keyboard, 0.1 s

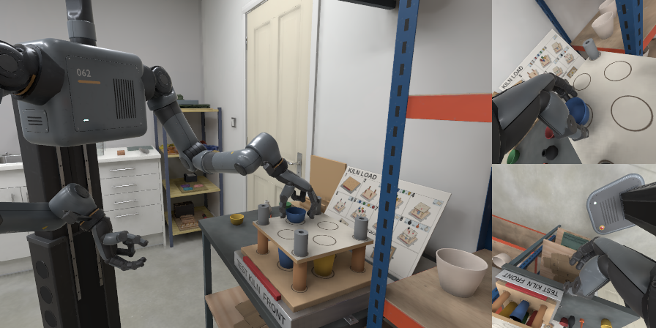R -281 387 684, 98 21 5, -21 98 -3, 38, tips 17 20 123, 26 74 125, 6 74 125, -13 40 66. L 153 318 787, 0 100 -1, -100 0 -8, 66, tips 17 -3 123, 27 -86 125, 6 -85 125, -13 -40 62. Base. Camera 498, 0 21 98, 100 0 0

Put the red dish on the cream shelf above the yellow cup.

L> a3 r10 w3 x3
